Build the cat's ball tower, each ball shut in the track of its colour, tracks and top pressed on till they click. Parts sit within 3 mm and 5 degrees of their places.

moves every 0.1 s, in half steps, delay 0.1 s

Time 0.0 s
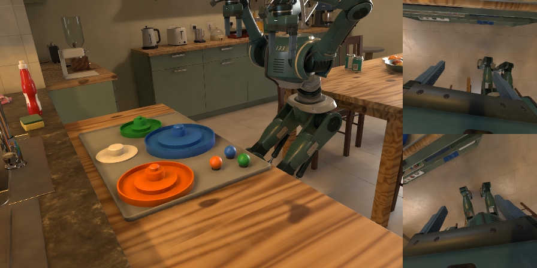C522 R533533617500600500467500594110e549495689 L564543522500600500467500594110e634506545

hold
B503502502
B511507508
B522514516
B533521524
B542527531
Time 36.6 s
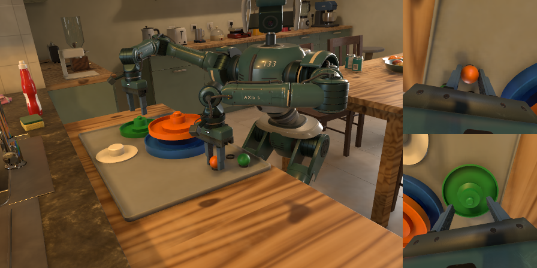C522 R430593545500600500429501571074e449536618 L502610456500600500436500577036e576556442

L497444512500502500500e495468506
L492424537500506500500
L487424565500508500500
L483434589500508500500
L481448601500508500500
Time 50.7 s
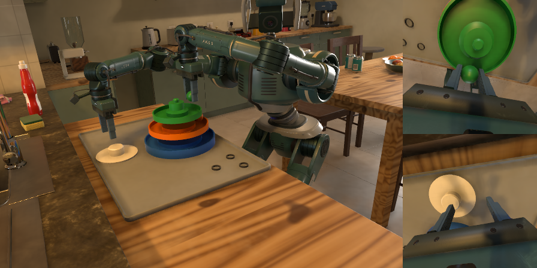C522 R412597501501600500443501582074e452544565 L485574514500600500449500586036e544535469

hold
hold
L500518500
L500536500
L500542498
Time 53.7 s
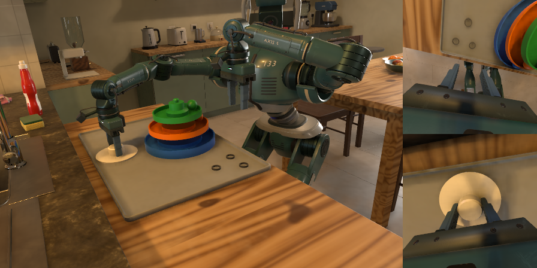C522 R419610490501600500443500582051e456551556 L522571476500600500450500586049e587537444

R500474502
R502446502
R508416503e510454501
R516402504 Le504492502
R523396507
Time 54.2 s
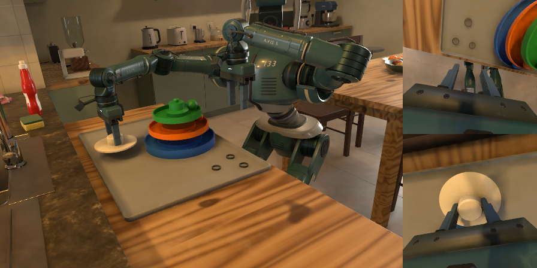C522 R420598491500600500443500582051e457546556 L521571476500600500450500586049e586537444

R535398510 L500498500
R547406513
R557410516
R566420519
R574428522
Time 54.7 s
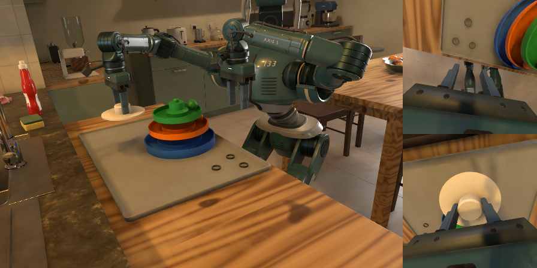C522 R431572494500600500443500582051e459531562 L521571476500600500450500586049e587536444

R584440523
R590450526500500500500e509454545
R596462526e511458545
R600476529e510464541
R600496527
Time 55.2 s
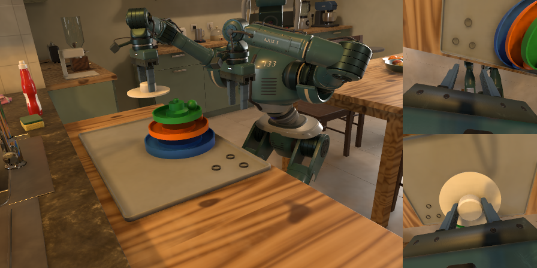C522 R454559501500600500443500582051e461519574 L522571476500600500450500586049e587536444

R596514526
R571530518
R541538510
R516530504
hold
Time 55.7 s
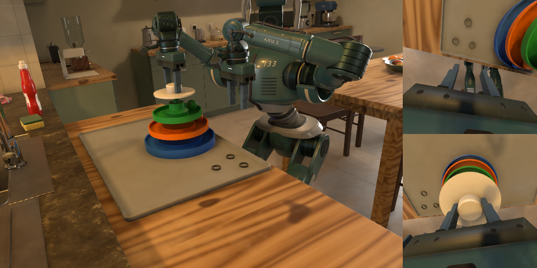C522 R472565506500600500443500582051e461516580 L521571476500600500450500586049e587536444

hold
hold
R500508498
R500518498
R500522498
R500520500e500500502
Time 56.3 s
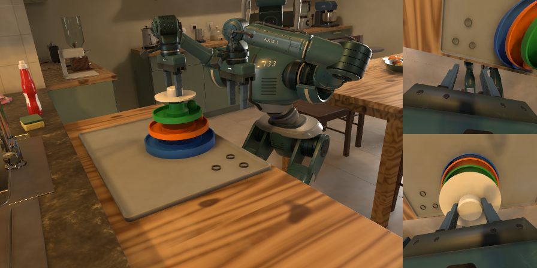C522 R472567506500600500443500582051e460517580 L521571476500600500450500586049e587536444

R500520500
R500522500
R500528500
R500530500
R500536500
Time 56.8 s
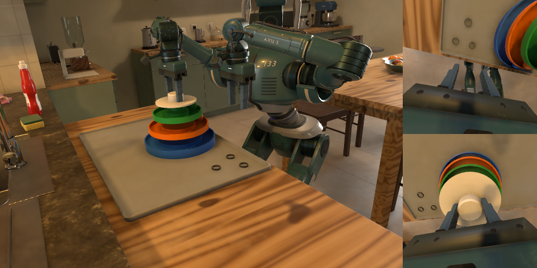C522 R473571506500600500443501582051e459518580 L522571476500600500450500586049e587536444

R498538498
R498526498
R498512500
R498500500
R500492500
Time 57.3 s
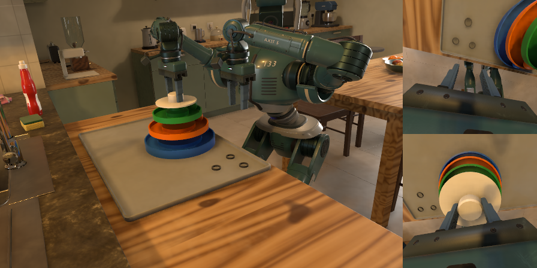C522 R473571506501600500443500582051e459518580 L522571476500600500450500586049e587536444

R500490500
hold
hold
hold
R500494500500500500517
R500498498
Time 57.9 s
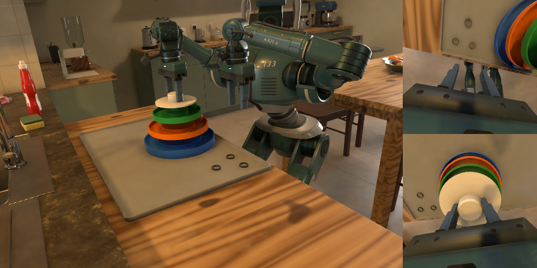C522 R472571506500600500443500582051e459518580 L521571476500600500450500586049e587536444

hold
R500506500
hold
hold
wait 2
R500480500
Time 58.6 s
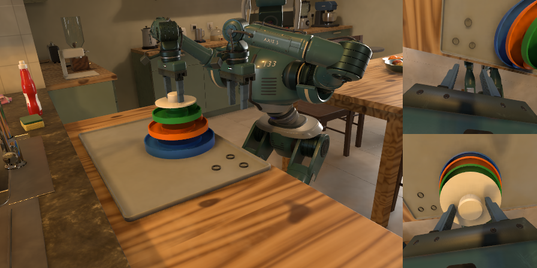C522 R472571506500600500443500582068e459518580 L521571476500600500450500586049e587536444

R500458504
R497444514e512478515
R489444529
R479446550
R471452567
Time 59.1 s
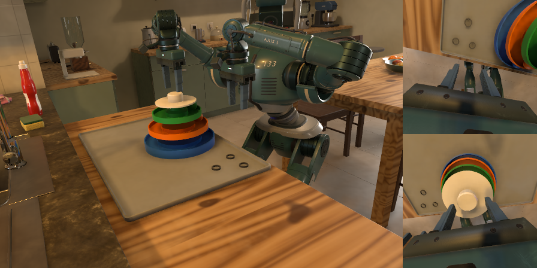C522 R471561508500600500443500582068e461515583 L522571476500600500450500586049e587536444

R468456577
R468460575e495500570
R473468562e498500556
R481480544e500502538
R490490523
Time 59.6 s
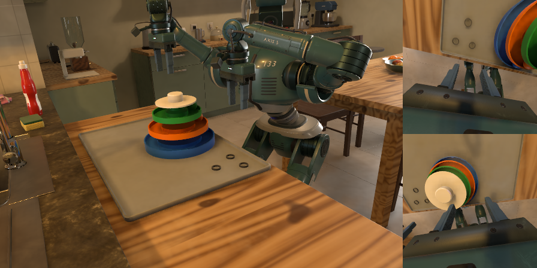C522 R464550526500600499443501582068e459515599 L521571476500600500450500586049e587536444

hold
R500500500500500500500
hold
hold
hold
